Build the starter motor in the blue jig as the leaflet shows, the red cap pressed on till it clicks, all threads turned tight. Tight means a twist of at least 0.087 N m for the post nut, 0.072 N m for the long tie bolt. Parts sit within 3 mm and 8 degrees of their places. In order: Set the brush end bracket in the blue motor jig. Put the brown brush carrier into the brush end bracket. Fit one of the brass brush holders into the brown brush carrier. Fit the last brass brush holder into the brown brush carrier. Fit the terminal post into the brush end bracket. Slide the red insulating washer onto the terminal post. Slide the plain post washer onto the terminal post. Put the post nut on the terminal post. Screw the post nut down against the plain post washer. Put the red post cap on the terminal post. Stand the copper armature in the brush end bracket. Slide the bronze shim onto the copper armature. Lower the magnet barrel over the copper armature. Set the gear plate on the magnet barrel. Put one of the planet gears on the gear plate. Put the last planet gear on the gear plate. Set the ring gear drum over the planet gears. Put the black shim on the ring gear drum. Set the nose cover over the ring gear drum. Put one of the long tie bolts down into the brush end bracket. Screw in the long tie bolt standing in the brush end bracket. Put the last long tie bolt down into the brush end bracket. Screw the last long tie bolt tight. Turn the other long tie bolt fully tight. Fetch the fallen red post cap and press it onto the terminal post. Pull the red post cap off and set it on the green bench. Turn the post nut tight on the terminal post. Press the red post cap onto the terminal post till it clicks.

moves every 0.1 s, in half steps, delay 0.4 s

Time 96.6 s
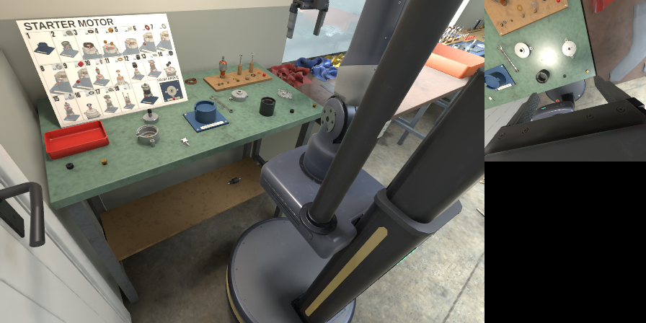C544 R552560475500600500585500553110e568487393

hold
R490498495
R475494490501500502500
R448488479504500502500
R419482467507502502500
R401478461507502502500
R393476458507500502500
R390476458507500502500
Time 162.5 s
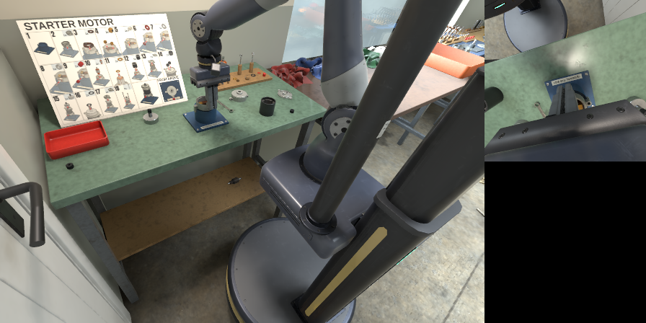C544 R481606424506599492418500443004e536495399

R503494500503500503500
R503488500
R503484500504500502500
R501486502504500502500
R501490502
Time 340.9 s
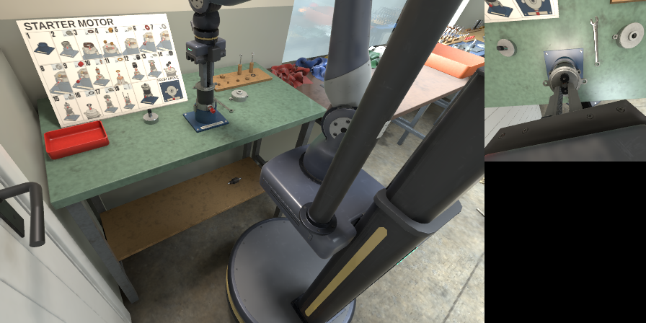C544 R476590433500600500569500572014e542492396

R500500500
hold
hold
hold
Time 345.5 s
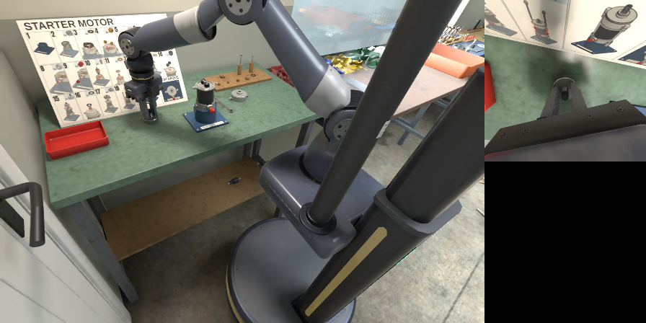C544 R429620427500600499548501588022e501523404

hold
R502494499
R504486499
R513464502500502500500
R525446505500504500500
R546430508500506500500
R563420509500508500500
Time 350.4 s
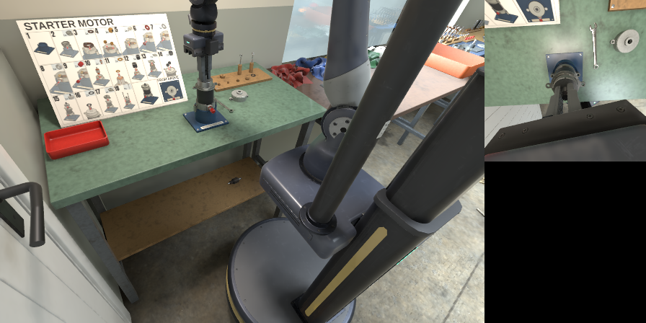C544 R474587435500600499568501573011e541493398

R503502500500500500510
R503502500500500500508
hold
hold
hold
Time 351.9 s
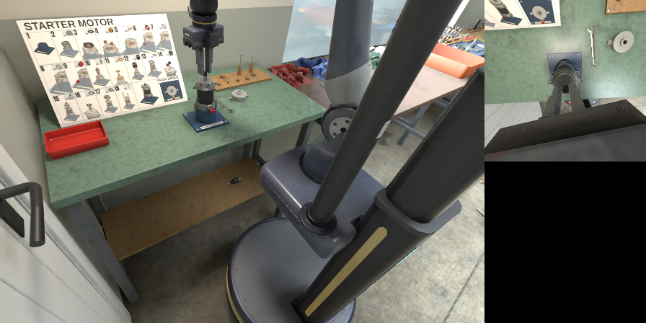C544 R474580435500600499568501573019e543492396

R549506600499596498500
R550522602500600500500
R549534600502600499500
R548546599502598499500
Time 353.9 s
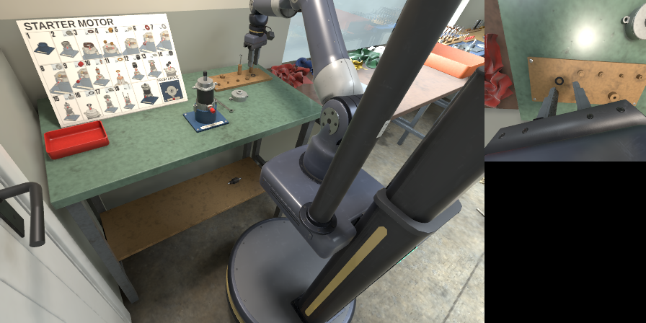C544 R517610527499600499438499422032e545526451

hold
hold
R500498500
hold
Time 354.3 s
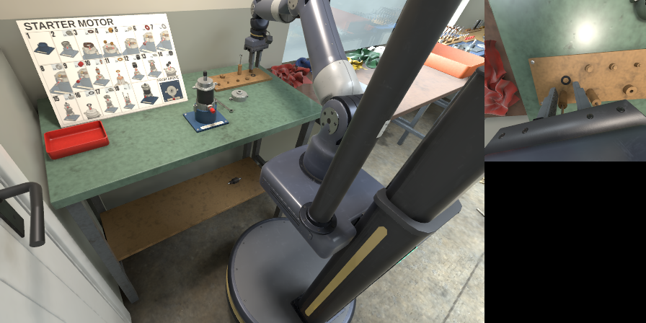C544 R519613530500600499431499428032e545529454

hold
hold
hold
R500498497
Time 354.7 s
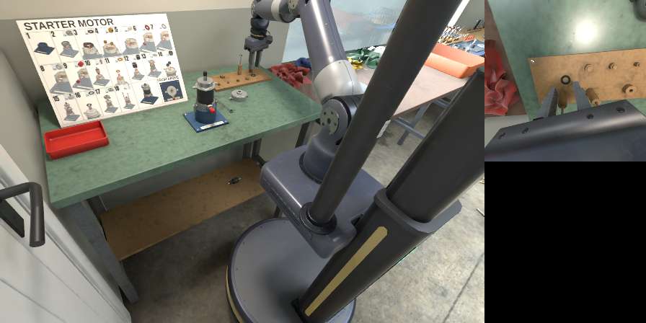C544 R518613530499600500431499428032e546528453

hold
R500498497
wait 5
R503504495500496500500
R506512492500494500500
R509520489500490500500
R511526491500488500500
R509528492500492500500
R505526493500496500500
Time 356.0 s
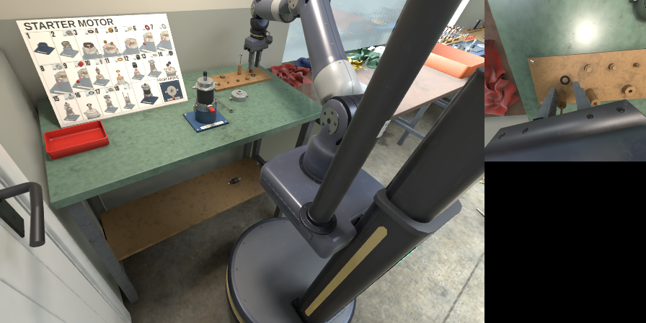C544 R518613529499600500432499427032e545528453

R502516496
R502508499500498500500
hold
hold
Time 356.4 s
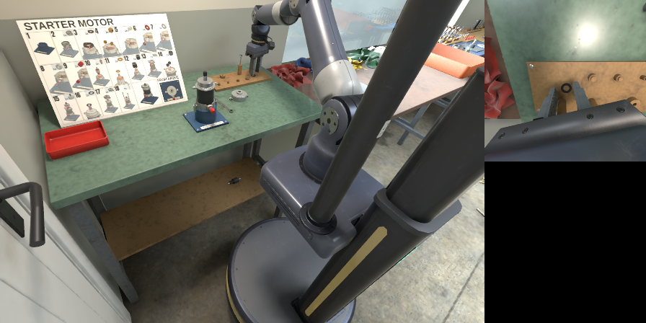C544 R520619527499600499437499423032e546528453

R502500499500500500483
hold
hold
hold
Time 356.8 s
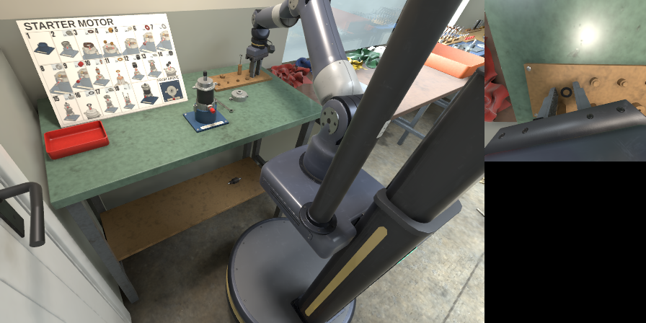C544 R520621527499600499438499422032e546529454

hold
hold
R500494497
R499484496
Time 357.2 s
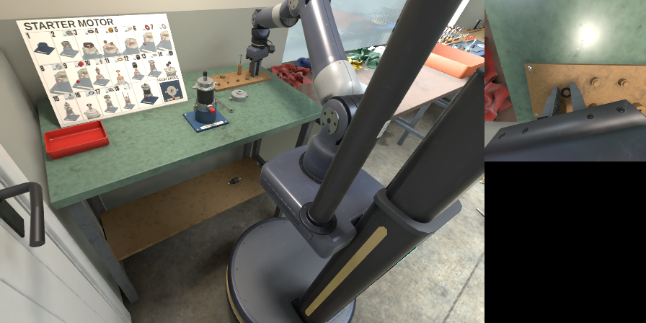C544 R520621527500600499438499422022e546529454

R494468487
R488458471500496500500
R476448447500492500500
R467444428500488500500
R461444415500486500500
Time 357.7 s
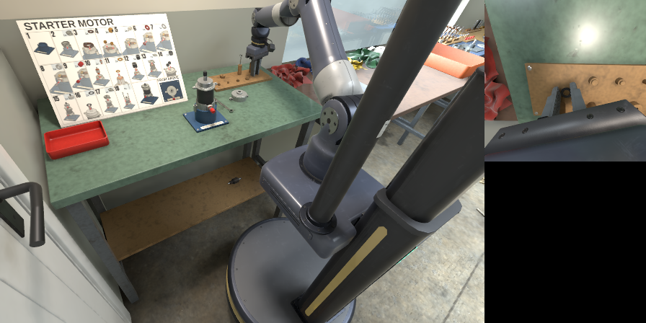C544 R520619527499600499438499422022e546528453

R459444409500486500500
R456442406500484500500
R456442409497482500500
R456442409497482500500
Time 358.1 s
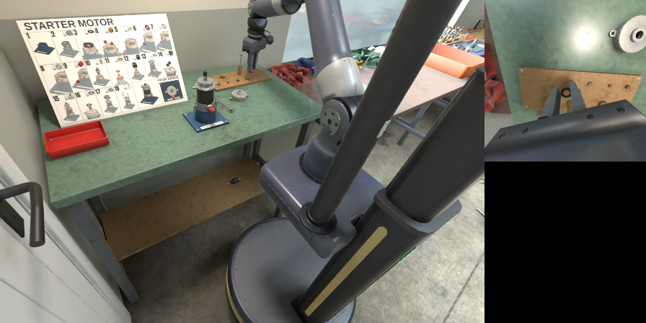C544 R514608514500600500443500418022e545518445

R457442407498482501500
R457442407500480500500
R459444409500480500500
R459444409498478501500
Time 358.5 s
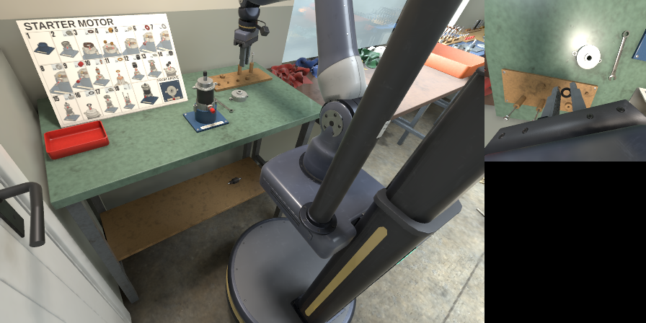C544 R504596495500600499454499411022e544505429

R459446409498478501500
R457452407497478500500
R455460404499476498500
R455478404500474500500
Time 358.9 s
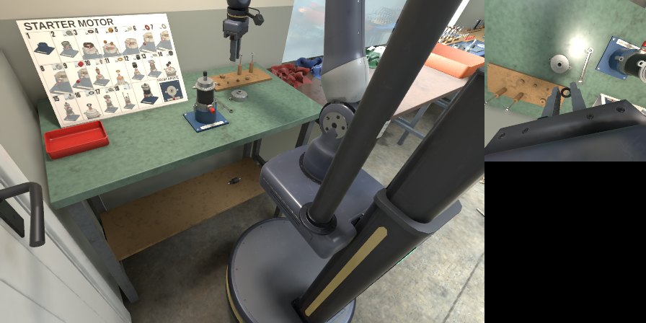C544 R495584474500600500468500405022e545497414

R453490403498472501500
R458500412498474501500
R468508430498480501500
R481510456498488501500
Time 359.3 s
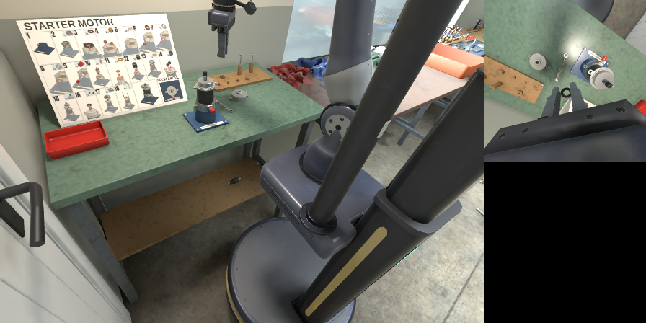C544 R485574454500600500485500401022e546492402

R492510481500494500500
R498506494
R502502499
hold
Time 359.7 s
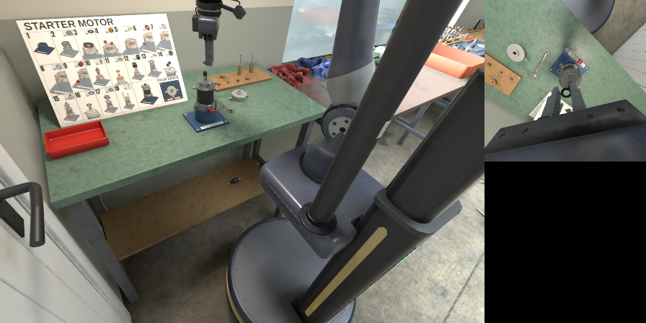C544 R477575436500600499503499400022e546491396

hold
hold
hold
hold
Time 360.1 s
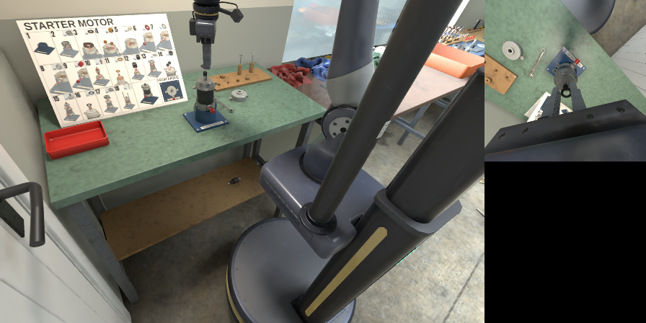C544 R476576435500600499504499400022e545491395

R503498503
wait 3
R503506500
R504512502
R504514502
R504514502
hold
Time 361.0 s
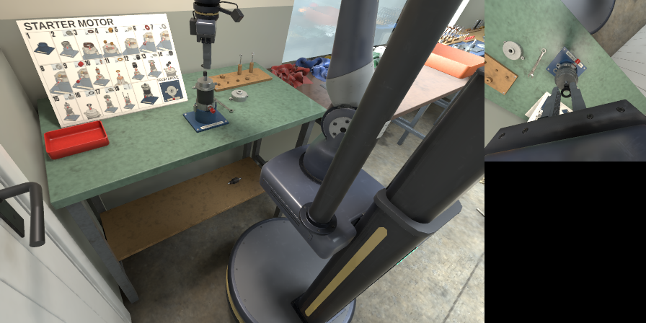C544 R476576435500600499504499400022e546491395

R503502500
hold
hold
hold
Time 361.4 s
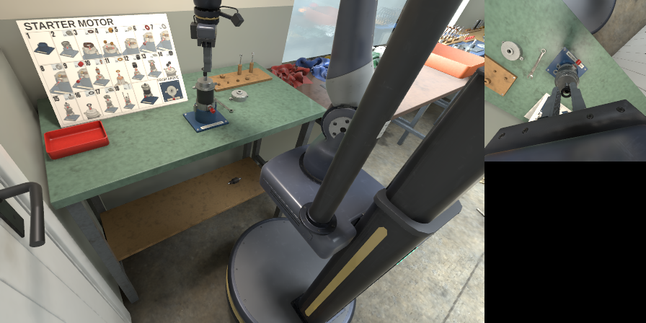C544 R477579436500600499504499400022e545491396

hold
hold
hold
R502500499498502501500
R500500497
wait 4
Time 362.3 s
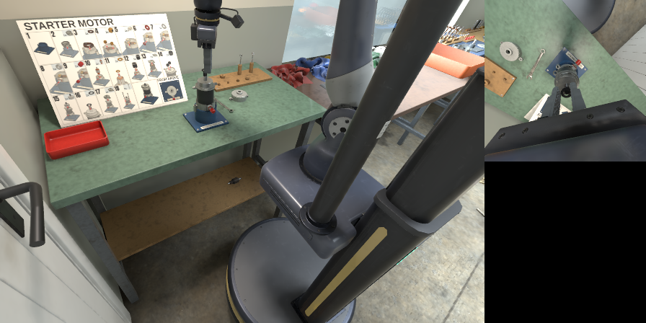C544 R477580435500600499503499400022e545491396

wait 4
R503500500
R503502500
R503502500501498502500
R503504500
R503504500500500500500
hold
hold
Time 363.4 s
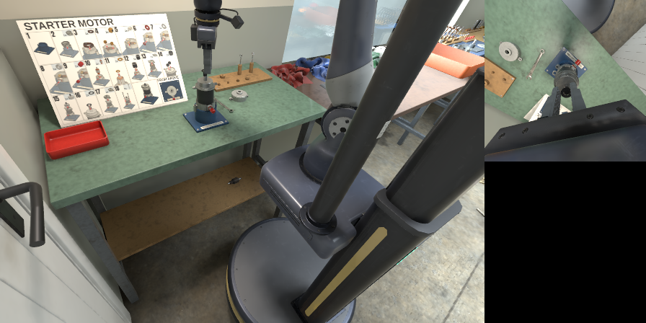C544 R477580435500600499504499400022e545491396

hold
hold
hold
hold
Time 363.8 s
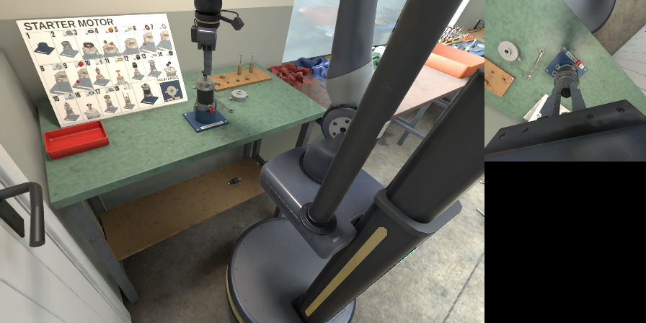C544 R477581435500600499504499400022e545491396

R503498500
R503496500
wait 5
R503502500
hold
hold
hold
R502508499
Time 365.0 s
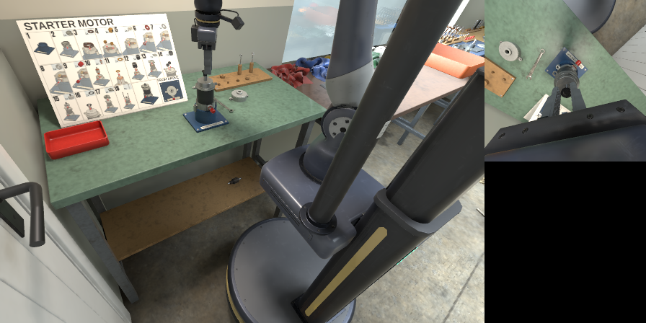C544 R477581435500600499504499400022e545491396

R502518499
R501528502
R501528502
R503520500
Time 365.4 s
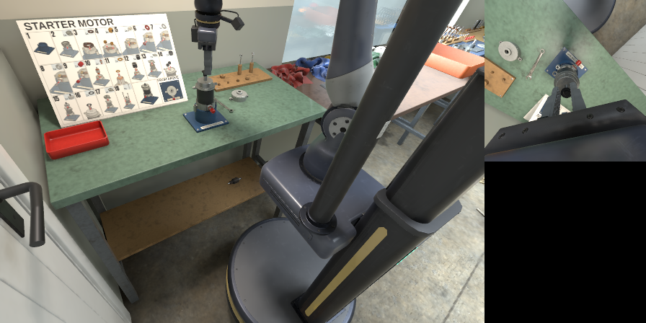C544 R477581435500600499504499400022e545491396

R503520500
R503516500500500497504
R501502502500500500500
hold
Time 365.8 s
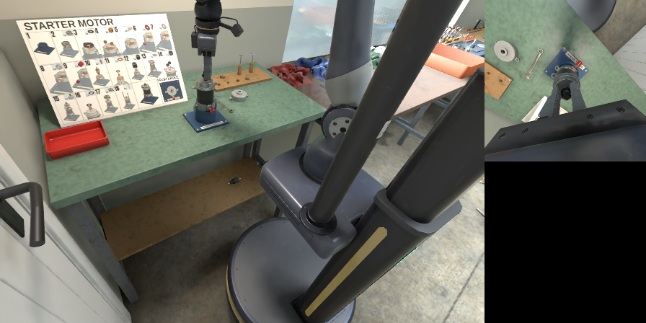C544 R477585435499600499504499400022e543492397

hold
hold
hold
R503500500
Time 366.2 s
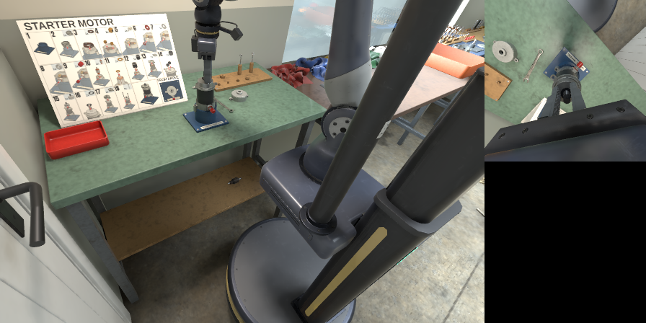C544 R477587435500600499504499400022e543492397

R503498500500500500510
R503498500500500500505
hold
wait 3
R503492500
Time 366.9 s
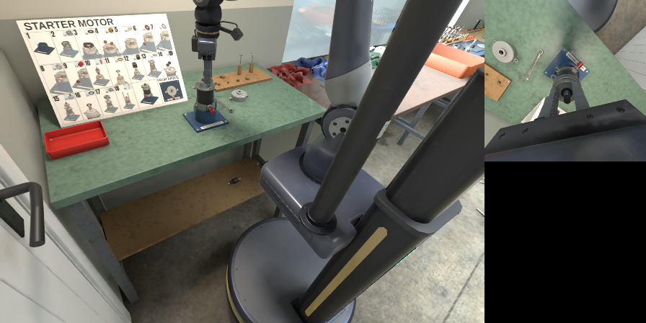C544 R477587435500600499504499400026e543492397

R503480500
R502462499
R501448502
R507438508500502500500
R514438517500504500500
R526452536500508500500
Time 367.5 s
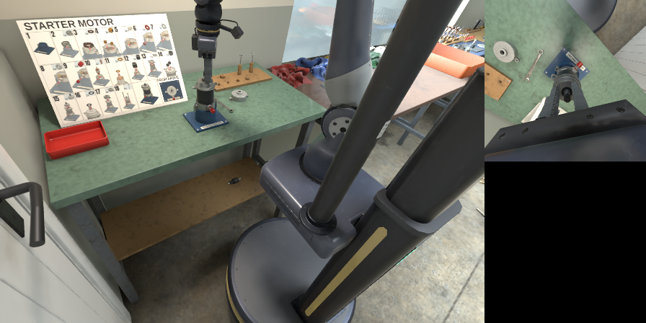C544 R477586435500600499504499400027e543492397

R534472555500510500540
R542508567500512500540
R544540570500512500540
R543566569500510500535
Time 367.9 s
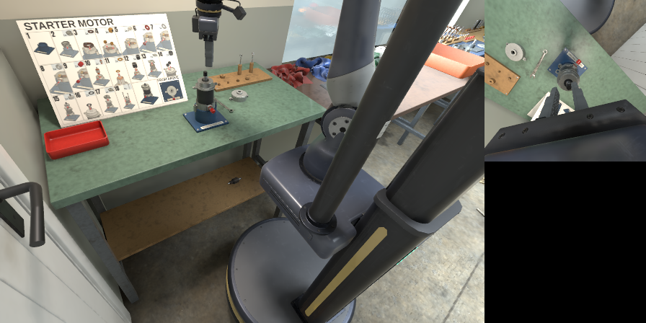C544 R478573437500600499502499400027e547490395

R543582566500510500500
R542588564500510500500
R539586564503508500500
R539586561503508500500
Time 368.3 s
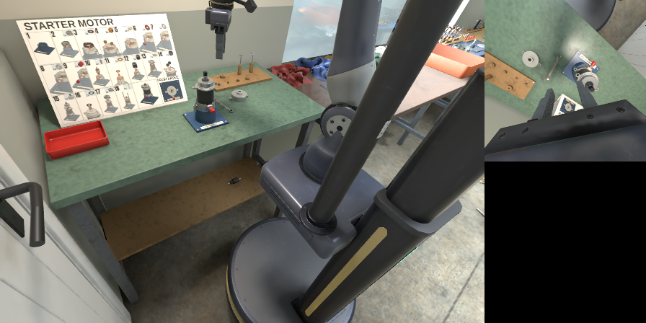C544 R486574450499600499494499400050e548491399

R538584560500508500500
R536580554500506500500
R529568543503504500500
R518544524503504500500
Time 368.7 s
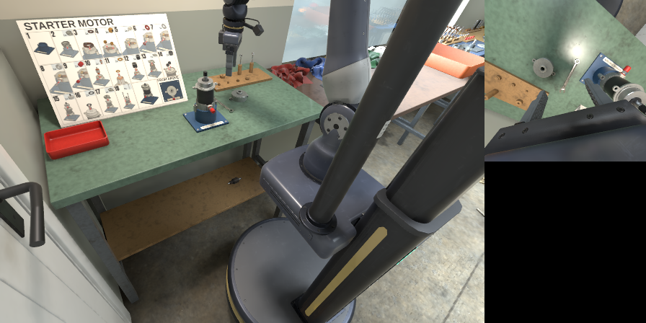C544 R495593465499600499487499401076e545495409

R509526511
R503510503
hold
hold
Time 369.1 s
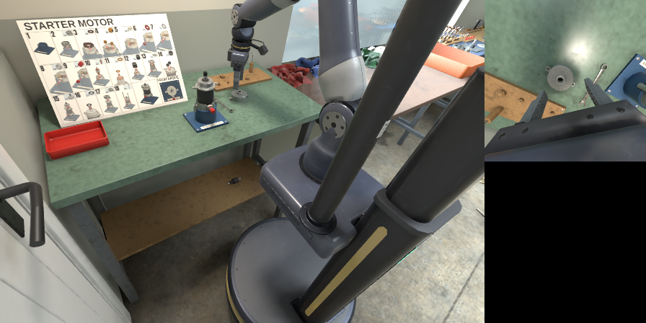C544 R502610476499600499482499402076e542501421

hold
hold
hold
hold
hold
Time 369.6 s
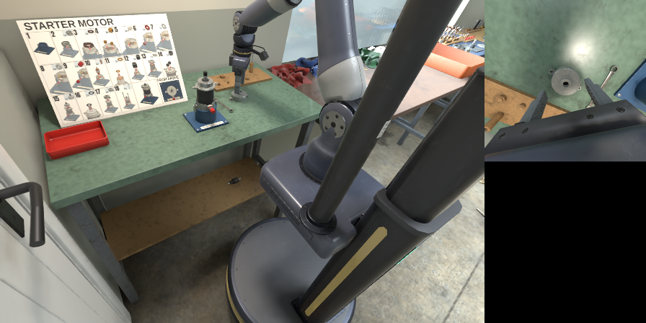C544 R503613478499600500481500402076e541502424

hold
R503506497
R505512496
R506524495
R505530496
R503532497
R503528497
R502518499
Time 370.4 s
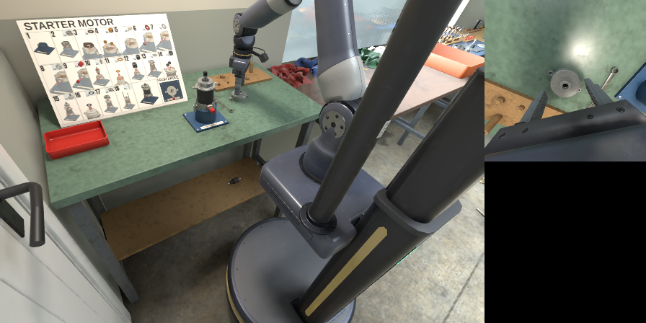C544 R503615478499600500481500402076e541503424

R502510499
hold
hold
R501498502500500500480
